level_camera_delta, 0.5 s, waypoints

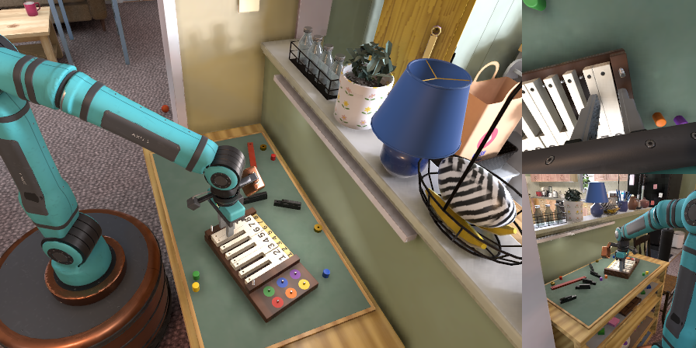R -54 801 629, 0 100 0, -59 0 81, 26. Camera 863, 4 68 73, 100 -5 0

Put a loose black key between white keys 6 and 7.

R504486509500502500500
